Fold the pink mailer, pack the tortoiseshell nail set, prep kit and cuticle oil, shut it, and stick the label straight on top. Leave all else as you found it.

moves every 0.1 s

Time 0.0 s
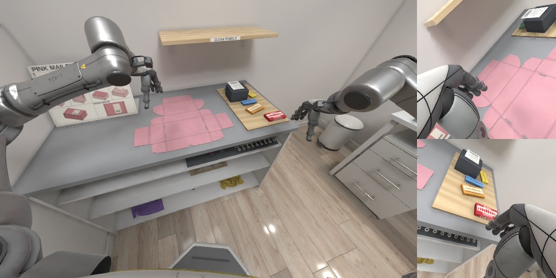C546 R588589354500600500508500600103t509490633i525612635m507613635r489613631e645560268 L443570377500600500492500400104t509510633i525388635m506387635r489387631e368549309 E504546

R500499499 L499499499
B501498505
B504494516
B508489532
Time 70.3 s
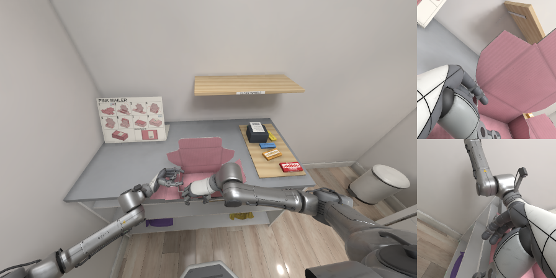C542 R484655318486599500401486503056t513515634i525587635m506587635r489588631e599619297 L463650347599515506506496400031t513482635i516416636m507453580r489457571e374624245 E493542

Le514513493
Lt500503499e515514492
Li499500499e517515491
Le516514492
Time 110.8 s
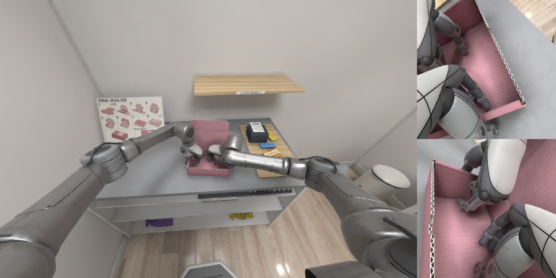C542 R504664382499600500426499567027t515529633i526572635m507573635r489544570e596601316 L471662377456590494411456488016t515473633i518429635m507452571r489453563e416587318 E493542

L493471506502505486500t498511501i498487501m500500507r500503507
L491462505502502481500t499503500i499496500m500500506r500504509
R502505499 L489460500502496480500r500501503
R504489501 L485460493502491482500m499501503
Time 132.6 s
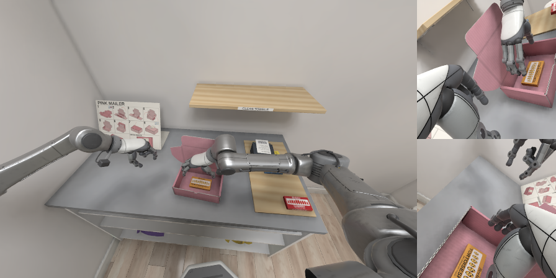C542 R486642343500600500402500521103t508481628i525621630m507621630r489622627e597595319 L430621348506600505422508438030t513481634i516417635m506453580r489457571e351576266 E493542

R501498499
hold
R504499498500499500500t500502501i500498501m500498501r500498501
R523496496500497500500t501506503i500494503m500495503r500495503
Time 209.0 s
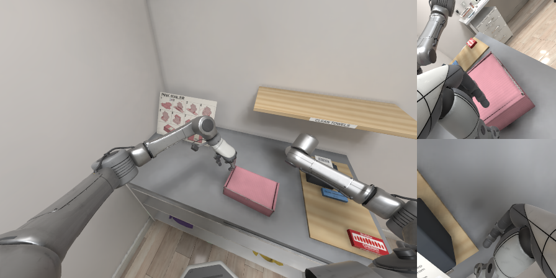C542 R628645378585540535449578536016t515528634i517573635m507547580r489544571e632598276 L517634350505599509412500548021t514475635i516423636m507453581r489456571e422592317 E493542

R520505514499509485500
R517502510500513488500
R514501506501516490500
R512500503501518492500
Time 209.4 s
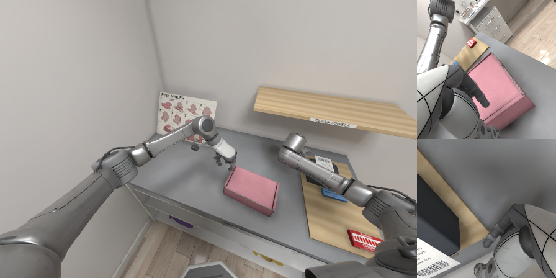C542 R636646383595523519471586541016t515528634i517573635m507547580r489544571e625602285 L517634350505599509412500548021t514475635i516423636m507453581r489456571e422592317 E493542

R511500501501518494500
R510499500502518494500
R510500500502519495500
R509499500502519495500
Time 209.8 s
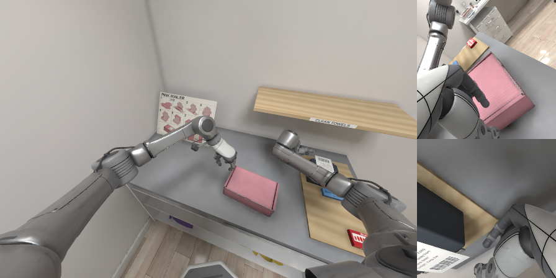C542 R641646382599515494490587548016t515528634i517573635m507547580r489544571e616605294 L517634350505599509412500548021t514475635i516423636m507453581r489456571e422592317 E493542

R509499500502518495500
R510499499502518495500
R510499499502518495500
R510499499502518495500
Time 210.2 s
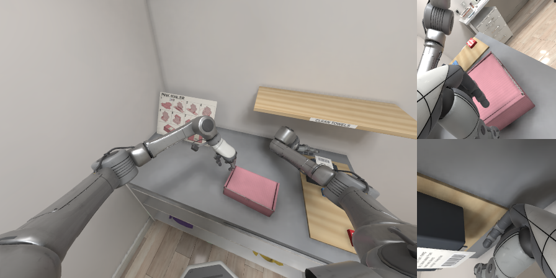C542 R646646382595509471507586550016t515528634i517573635m507547580r489544571e607605303 L517634350505599509412500548021t514475635i516423636m507453581r489456571e422592317 E493542

R509499499502517495500
R506498499501511497500
hold
hold
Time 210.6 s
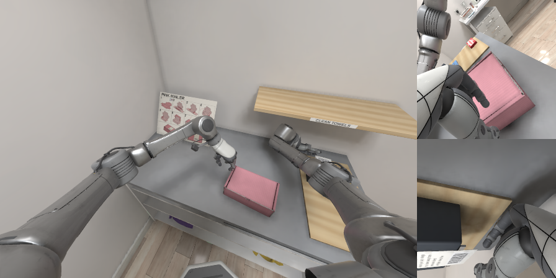C542 R649646381588504453522585548016t515528634i517573635m507547580r489544571e600603310 L517634350505599509412500548021t514475635i516423636m507453581r489456571e423592316 E493542

hold
R499499498
hold
R498499498
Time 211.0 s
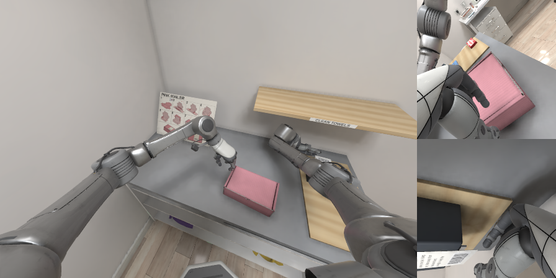C542 R649646381588504454521585548016t515528634i517573635m507547580r489544571e600603310 L517634350505599509412500548021t514475635i516423636m507453581r489456571e422592317 E493542

R497498498
hold
hold
hold
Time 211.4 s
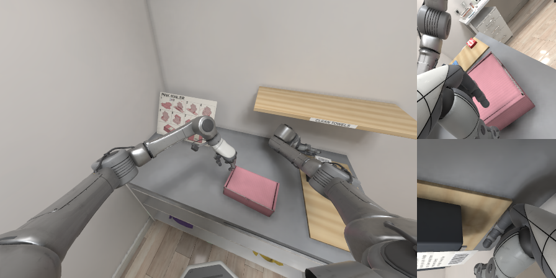C542 R648646381588504454521585548016t515528634i517573635m507547580r489544571e600603310 L517634350505599509412500548021t514475635i516423636m507453581r489456571e422592317 E493542

R502500492
R505501484
R507501480
R506500481
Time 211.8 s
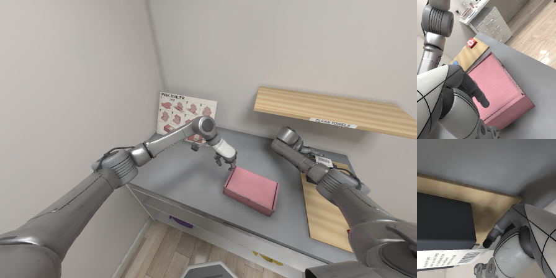C542 R650647376589505454521585549016t515528634i517573635m507547580r489544571e605605305 L517634350505599509412500548021t514475635i516423636m507453581r489456571e422592317 E493542

R503500488
R500499495
hold
hold
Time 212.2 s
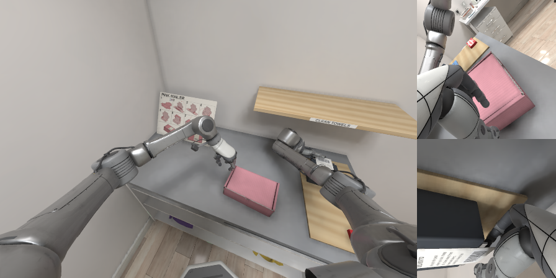C542 R651647374589504454521585548016t515528634i517573635m507547580r489544571e607606302 L517634350505599509412500548021t514475635i516423636m507453581r489456571e422592317 E493542

hold
hold
R500498498
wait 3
Rt501504500i500497500
Rt501506500i500495500
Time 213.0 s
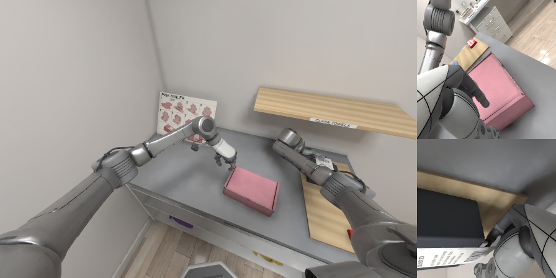C542 R651647374588504454521585548016t515528634i517573636m507547580r489544571e607606302 L517634350505599509412500548021t514475635i516423636m507453581r489456571e422592317 E493542

hold
Rt501504500i500495500
Rt501504500i500495500
Ri500495500
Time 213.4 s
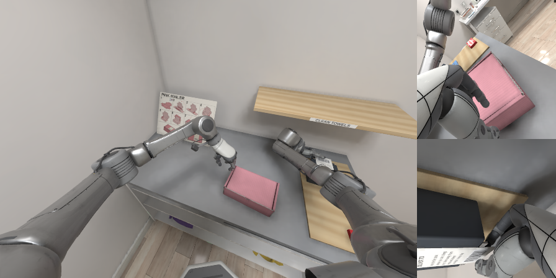C542 R651647374588504454521585548006t516534634i517567636m507547580r489544571e607606302 L517634350505599509412500548021t514475635i516423636m507453581r489456571e422592317 E493542

Rt500504500i500494500
Rt501504500i501494500
Ri501494500
Rt501504500i501494500
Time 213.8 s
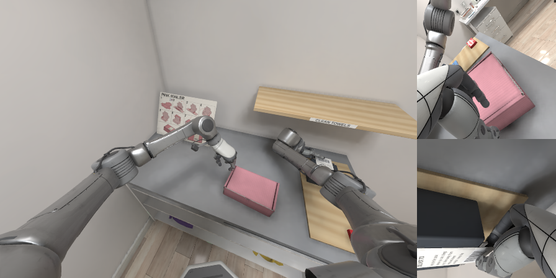C542 R651647374588504454521585548000t517539634i518561636m507547580r489544571e607606302 L517634350505599509412500548021t514475635i516423636m507453581r489456571e422592317 E493542

Rt501504500i501494499
Ri500499499
Rt501504500
Rt500503499i500494499
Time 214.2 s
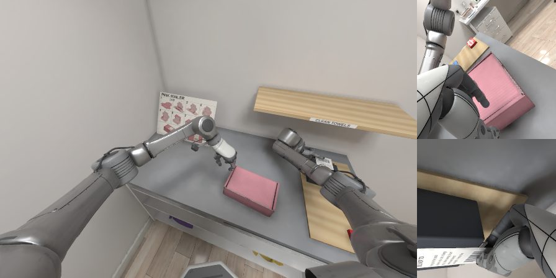C542 R651647374588505454521585548000t517542634i518558636m507547580r489544571e607606302 L517634350505599509412500548021t514475635i516423636m507453581r489456571e422592317 E493542

Rt501507497i502488497m500500497r500500498
Rt500508497i502487496r500500497
Rt501511496i502487495m500500496r500500497
R500494500500499499500t501514495i502487495m500500497r500500497
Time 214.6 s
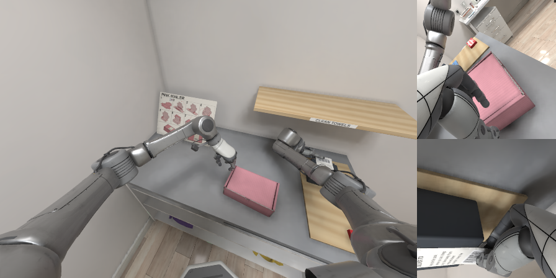C542 R651647374588504454521585548000t517542634i518555635m507547577r489544568e607606302 L517634350505599509412500548021t514475635i516423636m507453581r489456571e422592317 E493542

R502487506499498498500t501515495i502487495m500500497r500500497
R504481511499497496500t501515495m500500497r500500497
R505478515499497495500t501514495i502489496m500500497r500501497
R505477516500494494500t501514495i502488495m500500497r500501497
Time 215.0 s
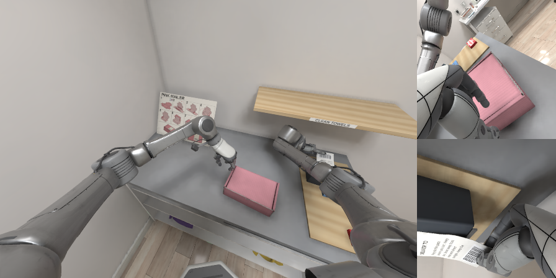C542 R653641378590500457523585548000t517543634i518554635m507547573r489544565e607603306 L517634350505599509412500548021t514475635i516423636m507453581r489456571e422592317 E493542

R505474518502490492500t501513495m500500497r500501497
R505472520504487490500t501513495m500500497r500501497
R505472521504486490500t501513495m500500497
R503477516503489492500t501513495m500501497r500501498
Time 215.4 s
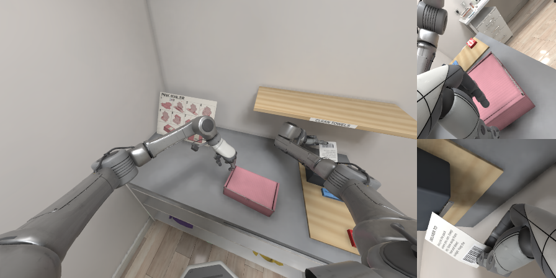C542 R655632386595491469525580554000t517543634i518554635m507548570r489545561e610599306 L517634350505599509412500548021t514475635i516423636m507453581r489456571e422592317 E493542

R501488508t501513495r500501499
R500496501501498498500t501513495
Rt501513495
Rt501514495
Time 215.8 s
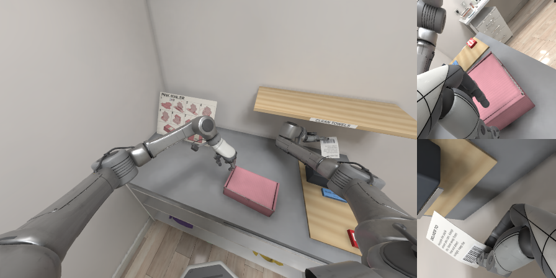C542 R656627390596486476526578557000t517543634i518554635m507548568r489546560e611598305 L517634350505599509412500548021t514475635i516423636m507453581r489456571e422592317 E493542

R488495495501497498500t501514495
R467489489502492495500t501514495
R452486485502487492500t501514495
R449486483502485492500t501514495
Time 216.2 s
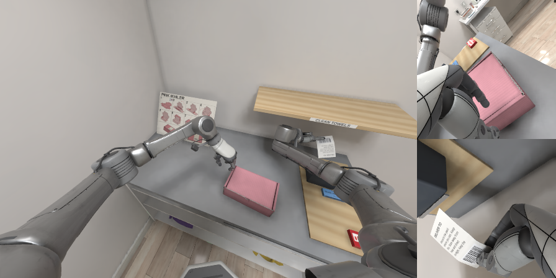C542 R645624387597481486524575562000t517543634i518554635m507548568r489546560e615600300 L517634350505599509412500548021t514475635i516423636m507453581r489456571e422592316 E493542

R453489483501483493500t501514495
R459493485500482494500t501514495e513500484
R466497487498482495500t501514495e514497485
R471499488497482496500t501514495e514496485
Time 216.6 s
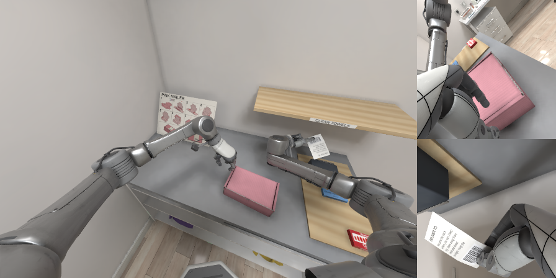C542 R628621383596473511513573567000t517543634i518554635m507548568r489546560e621600292 L517634350505599509412500548021t514475635i516423636m507453581r489456571e423592317 E493542

R474500488496481497500t501514495i502489496e515495484
R477501489496481498500t501514495e516492484
R479502489496481498500t501514495
R480502490496481498500t501513495i502488495
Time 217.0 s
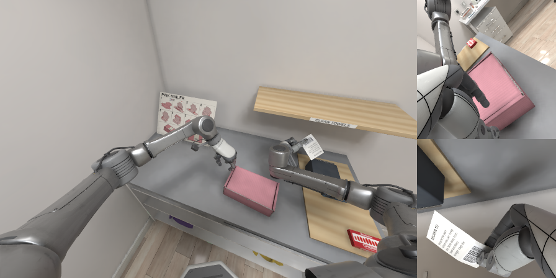C542 R618621380588472538497577564000t517543634i518554635m507548568r489546560e628597285 L517634350505599509412500548021t514475635i516423636m507453581r489456571e422592317 E493542

R481504490495481499500t501513495
R483503491495481499500t501513495
R483504491495481499500t501514495
R484503491495481499500t501513495
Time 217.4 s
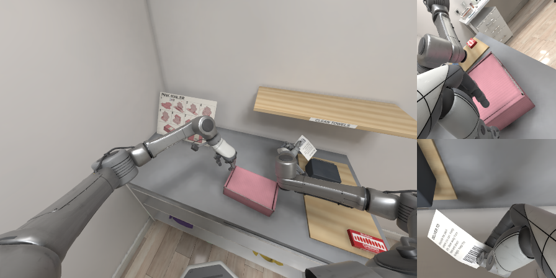C542 R610623378574474562482581556000t517543634i518554635m507548568r489546560e635591278 L517634350505599509412500548021t514475635i516423636m507453581r489456571e422592317 E493542

R484504491495480499500t501513495
R484503492495480499500t501513495
R484503492495481499500t501513495
R485503493495481499500t501513495
